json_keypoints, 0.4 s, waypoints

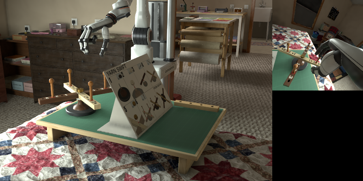R 629 -5 1045, 31 2 -95, 78 -58 24, 59, tips 21 26 177, 34 107 178, 9 107 178, -14 57 94, -30 55 84. Base. Camera 1986 886 1348, -86 -41 -30, -43 90 0
{"arm": {"points": [591.3, -8.2, 1158.8, 597.8, 17.9, 1035.3, 659.3, -28.6, 1054.3], "thumb": [21.0, 26.4, 177.0], "index": [33.9, 107.0, 177.7], "middle": [9.2, 107.3, 177.9], "ring": [-13.9, 57.3, 94.0], "little": [-30.3, 55.2, 84.5]}, "base": [0.0, 0.0, 0.000]}

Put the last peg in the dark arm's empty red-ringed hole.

{"arm": {"points": [586.2, -29.7, 1172.6, 592.7, -4.5, 1048.9, 654.0, -51.0, 1068.1], "thumb": [21.1, 26.9, 177.0], "index": [33.8, 106.2, 177.7], "ring": [-14.0, 57.6, 93.8], "little": [-29.7, 55.2, 83.7]}}
